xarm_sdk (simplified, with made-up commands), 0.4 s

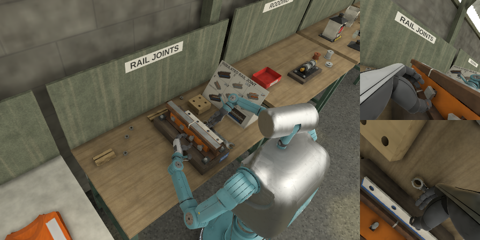R 568 -162 73, -1 100 -5, 0 -5 -100, 30, tips 15 24 125, 24 69 125, 7 69 125. L 519 76 115, 9 -94 -33, -96 0 -26, 42, tips 15 -18 124, 24 -75 125, 6 -75 125. Base. Camera -119 795 1329, 48 -48 -74, -64 -77 8
right.set_servo_cartesian([568.3, -161.7, 73.4, -93.0, 0.1, 0.3])
right.set_gripper_position(266)
right.move_thumb(15.3, 24.2, 124.6)
right.move_index(24.0, 69.1, 125.1)
right.move_middle(6.7, 69.3, 125.0)
left.set_servo_cartesian([518.9, 75.7, 115.2, -141.5, -65.0, -126.0])
left.set_gripper_position(369)
left.move_thumb(15.1, -18.3, 124.0)
left.move_index(24.0, -74.9, 125.1)
left.move_middle(6.2, -74.9, 124.9)
base.move(0.0, 0.0, 0.0)

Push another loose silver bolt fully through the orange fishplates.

right.set_gripper_position(265)
right.move_thumb(15.5, 25.0, 124.1)
right.move_index(24.0, 69.2, 125.1)
right.move_middle(6.7, 69.1, 125.2)
left.set_servo_cartesian([518.7, 57.2, 115.2, -141.5, -65.0, -125.9])
left.set_gripper_position(370)
left.move_thumb(15.1, -18.9, 124.2)
left.move_index(24.0, -74.4, 125.2)
left.move_middle(6.0, -75.1, 124.9)
